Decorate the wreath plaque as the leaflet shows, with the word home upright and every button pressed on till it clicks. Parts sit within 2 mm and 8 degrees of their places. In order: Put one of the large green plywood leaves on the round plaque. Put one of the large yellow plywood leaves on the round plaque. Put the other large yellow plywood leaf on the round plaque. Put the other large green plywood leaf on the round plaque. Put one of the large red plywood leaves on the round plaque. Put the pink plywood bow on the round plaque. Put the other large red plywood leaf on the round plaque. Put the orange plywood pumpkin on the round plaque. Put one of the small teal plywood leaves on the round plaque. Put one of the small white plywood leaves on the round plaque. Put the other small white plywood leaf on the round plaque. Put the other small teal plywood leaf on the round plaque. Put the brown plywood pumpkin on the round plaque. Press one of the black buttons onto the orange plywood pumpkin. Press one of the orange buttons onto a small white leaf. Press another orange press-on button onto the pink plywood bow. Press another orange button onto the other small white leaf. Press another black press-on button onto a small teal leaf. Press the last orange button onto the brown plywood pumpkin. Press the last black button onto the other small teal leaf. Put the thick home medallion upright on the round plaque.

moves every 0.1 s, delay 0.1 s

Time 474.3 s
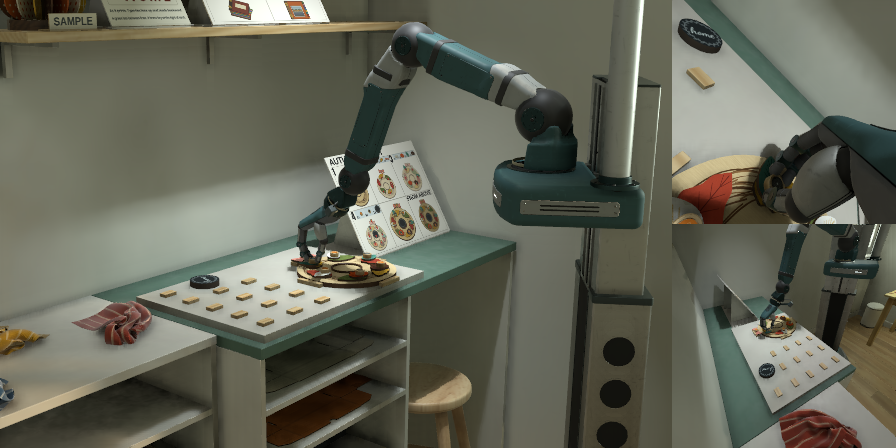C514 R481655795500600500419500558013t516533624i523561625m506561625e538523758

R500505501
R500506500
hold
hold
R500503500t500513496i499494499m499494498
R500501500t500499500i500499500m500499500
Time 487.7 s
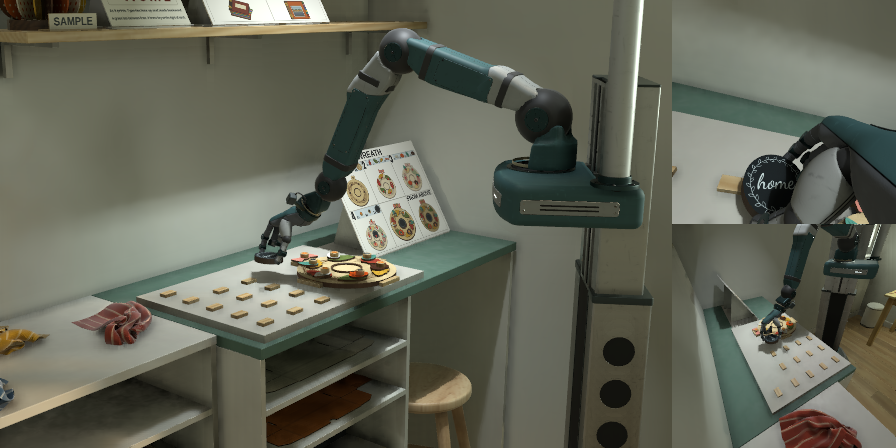C514 R459649779464591478446499584043t515507624i514587625m506543568e531526749

R557500515501506497500
R557500515501506497500
R557501515501507497500
R557501516501508497500
R555502515500508497500
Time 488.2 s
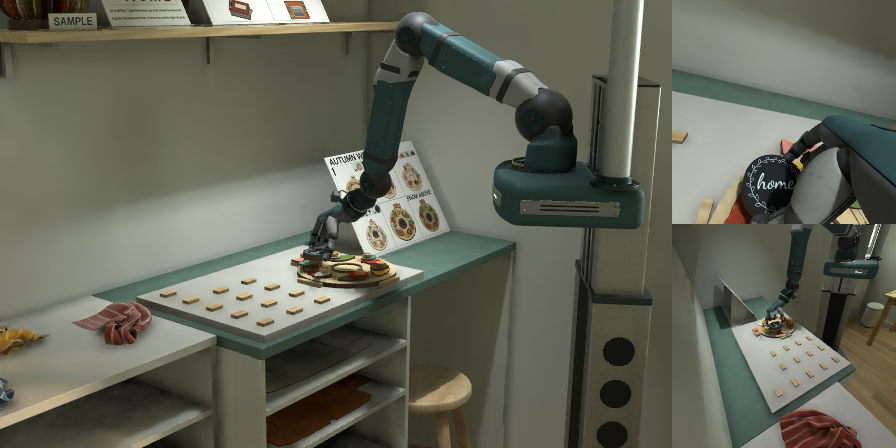C514 R488649788466592483455500589043t515507624i514587625m506543568e540518757

R541507512500506498500
R526513507500504499500
R513514504
R505509502
R501505501t499504500i502495500
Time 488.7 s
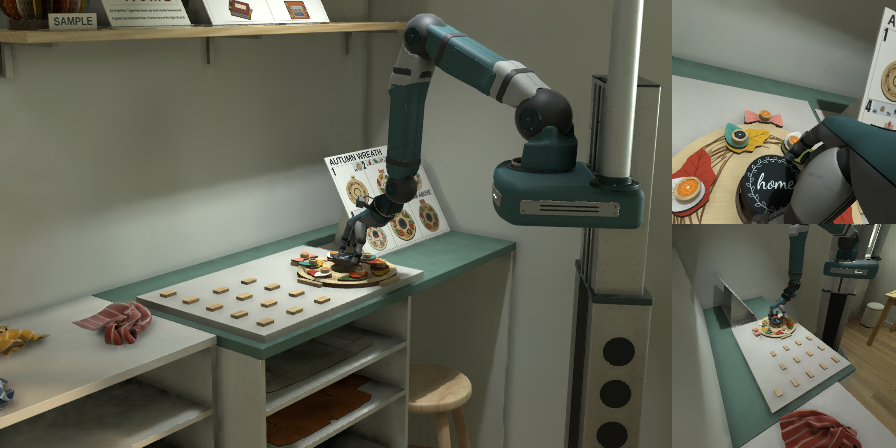C514 R503654792466593486463500593043t515507624i514587625m506543568e545518764

hold
R500500501
hold
R501499500500500500500
hold
R500501500
R499503500500501501500
